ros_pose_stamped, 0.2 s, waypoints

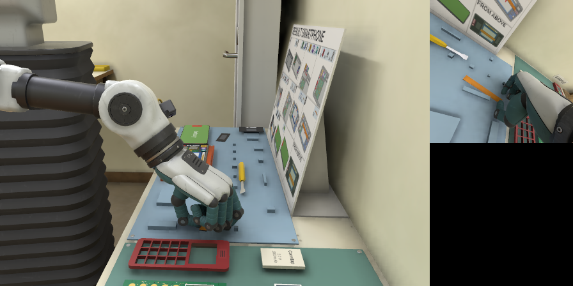R 424 -567 823, 0 0 -100, 95 -32 0, 7, tips 17 31 106, 18 63 108, 7 43 74, -10 40 66, -22 39 59. Base. Camera 375 -1029 1132, 12 93 -34, 99 -13 0
pose: {position: {x: 0.4241, y: -0.5674, z: 0.8230}, orientation: {x: 0.814, y: 0.581, z: 0.001, w: 0.001}}
gripper: {position: 0.0071}
thumb: {thumb_x: 0.0174, thumb_y: 0.0313, thumb_z: 0.1059}
index: {index_x: 0.0177, index_y: 0.0633, index_z: 0.1080}
middle: {middle_x: 0.0065, middle_y: 0.0435, middle_z: 0.0740}
ring: {ring_x: -0.0096, ring_y: 0.0400, ring_z: 0.0663}
little: {little_x: -0.0215, little_y: 0.0393, little_z: 0.0594}
base: {forward: 0.0000, left: 0.0000, turn_left: 0.000}

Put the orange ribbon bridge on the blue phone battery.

pose: {position: {x: 0.4204, y: -0.5668, z: 0.8235}, orientation: {x: 0.819, y: 0.574, z: -0.002, w: 0.003}}
gripper: {position: 0.0070}
thumb: {thumb_x: 0.0173, thumb_y: 0.0312, thumb_z: 0.1059}
index: {index_x: 0.0176, index_y: 0.0630, index_z: 0.1078}
middle: {middle_x: 0.0065, middle_y: 0.0435, middle_z: 0.0738}
ring: {ring_x: -0.0097, ring_y: 0.0401, ring_z: 0.0664}
little: {little_x: -0.0211, little_y: 0.0393, little_z: 0.0589}
base: {forward: 0.0000, left: 0.0001, turn_left: 0.000}
